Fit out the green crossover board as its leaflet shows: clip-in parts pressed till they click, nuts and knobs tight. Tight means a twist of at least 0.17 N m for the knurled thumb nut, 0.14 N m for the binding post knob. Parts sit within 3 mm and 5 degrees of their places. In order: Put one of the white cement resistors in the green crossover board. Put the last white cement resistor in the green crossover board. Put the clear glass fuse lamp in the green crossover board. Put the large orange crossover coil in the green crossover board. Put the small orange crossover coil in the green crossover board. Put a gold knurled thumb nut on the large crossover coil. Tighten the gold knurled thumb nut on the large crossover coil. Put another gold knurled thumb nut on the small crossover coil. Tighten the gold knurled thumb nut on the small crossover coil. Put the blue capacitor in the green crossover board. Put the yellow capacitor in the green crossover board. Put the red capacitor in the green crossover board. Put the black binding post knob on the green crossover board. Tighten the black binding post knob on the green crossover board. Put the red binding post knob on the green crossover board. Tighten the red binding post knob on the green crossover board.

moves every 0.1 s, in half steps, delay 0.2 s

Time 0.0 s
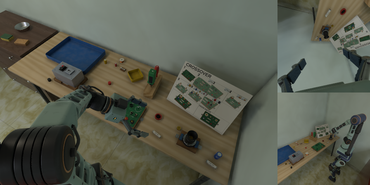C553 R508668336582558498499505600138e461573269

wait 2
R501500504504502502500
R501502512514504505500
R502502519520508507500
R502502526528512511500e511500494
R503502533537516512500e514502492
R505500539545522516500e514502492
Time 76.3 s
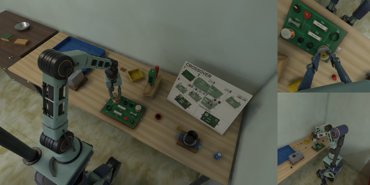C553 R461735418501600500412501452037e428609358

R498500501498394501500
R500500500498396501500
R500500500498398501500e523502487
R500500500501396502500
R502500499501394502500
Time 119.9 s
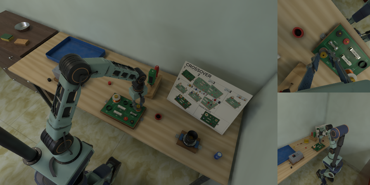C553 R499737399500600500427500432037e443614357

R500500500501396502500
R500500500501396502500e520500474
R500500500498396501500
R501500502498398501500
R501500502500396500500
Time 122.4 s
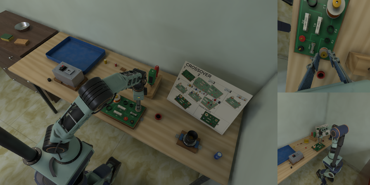C553 R499737400500600500498500600025e464620335

hold
hold
R500500500502524499500
R500500500502566499500
R500500500502594499500
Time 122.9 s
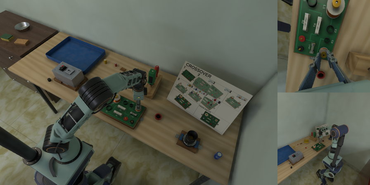C553 R499737400500600500501500600024e464620335

R500500500500602500500
R500500500502604499500
R500500500500604497500
R500500500499604498500
R500500500499606498500
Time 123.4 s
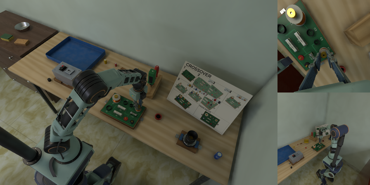C553 R499737400500600500585500553023e458616341

R500500500500604497500
R500500500500604497500
R500500500500604497500e487496515
R500500500500604497500
R500500500502604499500
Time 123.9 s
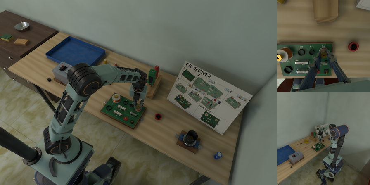C553 R499737400500600500590500456023e453615347

R500500500500604500500
R500500500499602498500
R500500500499604498500
R502500499502604499500
R502500499500604497500
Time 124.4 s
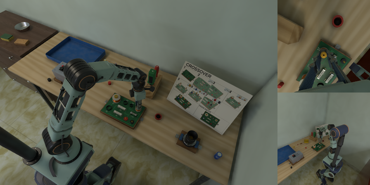C553 R499737400500600500511500401023e448614352

R502500499499606498500
R502500499499604498500
R502500499500602497500
R502500499500602497500
R502500499499604498500
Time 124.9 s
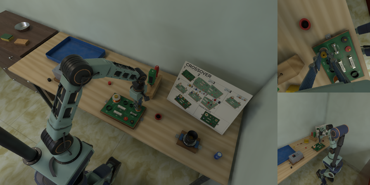C553 R500737400500600500423500437023e443614358

R502500499499604498500e487502515
R502500499500604497500
R500500500500604497500
R500500500499606498500
R500500500499604498500
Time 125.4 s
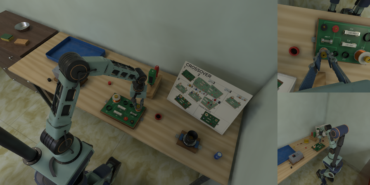C553 R500737400500600500405499531023e439615363

R500500500499580498500
R500500500499536498500
hold
hold
R500500500499500498512
